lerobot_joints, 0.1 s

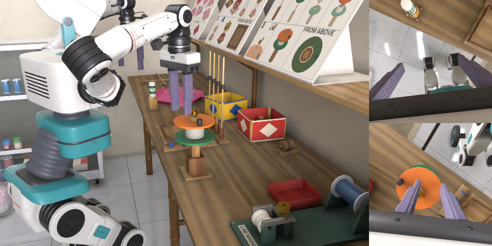R joints 57 138 -30 126 -49 102 12, 163 -447 212, 0 -1 -100, 11 99 -1, 47. L joints 126 25 -89 94 -55 103 -106, 380 80 248, 0 0 -100, 0 -100 0, 128. Torso joints 214. Base. Camera -512 -1134 514, 66 67 -34, 70 -71 -2
{"right_j1.pos": 57.2, "right_j2.pos": 137.9, "right_j3.pos": -29.9, "right_j4.pos": 125.5, "right_j5.pos": -49.1, "right_j6.pos": 102.0, "right_j7.pos": 11.5, "right_grip.pos": 37, "left_j1.pos": 126.0, "left_j2.pos": 25.0, "left_j3.pos": -88.8, "left_j4.pos": 94.5, "left_j5.pos": -55.5, "left_j6.pos": 102.9, "left_j7.pos": -106.1, "left_grip.pos": 100, "t1.pos": 214.0, "forward.pos": 0.0, "left.pos": 0.0, "turn_left.pos": 0.0}

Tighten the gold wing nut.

{"right_j1.pos": 53.9, "right_j2.pos": 135.7, "right_j3.pos": -26.0, "right_j4.pos": 126.2, "right_j5.pos": -47.7, "right_j6.pos": 100.8, "right_j7.pos": 13.4, "right_grip.pos": 37, "left_j1.pos": 126.0, "left_j2.pos": 25.1, "left_j3.pos": -88.8, "left_j4.pos": 94.5, "left_j5.pos": -55.5, "left_j6.pos": 102.9, "left_j7.pos": -106.1, "left_grip.pos": 100, "t1.pos": 213.9, "forward.pos": -0.1, "left.pos": 0.0, "turn_left.pos": 0.0}
